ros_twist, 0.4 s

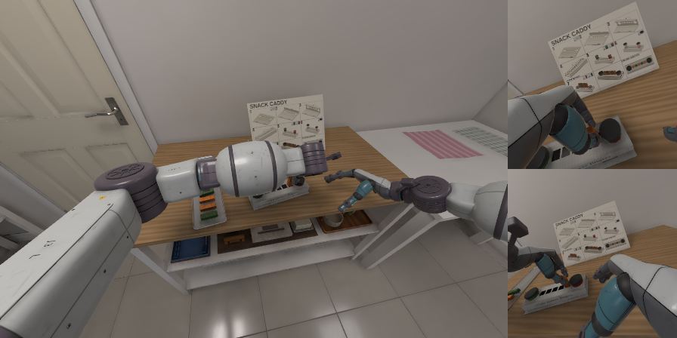R 529 -436 885, 20 74 -64, 96 -27 0, 119, tips 21 -14 152, 30 128 154, 6 130 155. L 650 -313 876, 5 -17 -98, -99 -14 -3, 4, tips 21 -41 153, 24 -77 155, 9 -55 81. Camera 217 -23 1390, 70 -20 -68, -27 -96 0

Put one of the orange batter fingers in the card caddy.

right_twist: {linear: {x: 0.000, y: 0.000, z: 0.000}, angular: {x: 0.00, y: 0.00, z: 0.00}}
right_gripper: {position: 0.119}
right_thumb: {thumb_x: 0.000, thumb_y: 0.000, thumb_z: 0.000}
right_index: {index_x: 0.000, index_y: 0.000, index_z: 0.000}
right_middle: {middle_x: 0.000, middle_y: 0.000, middle_z: 0.000}
left_twist: {linear: {x: 0.000, y: 0.000, z: -0.016}, angular: {x: 0.00, y: 0.00, z: 0.00}}
left_gripper: {position: 0.005}
left_thumb: {thumb_x: -0.001, thumb_y: 0.016, thumb_z: 0.005}
left_index: {index_x: -0.002, index_y: -0.018, index_z: 0.004}
left_middle: {middle_x: 0.000, middle_y: 0.000, middle_z: 0.000}
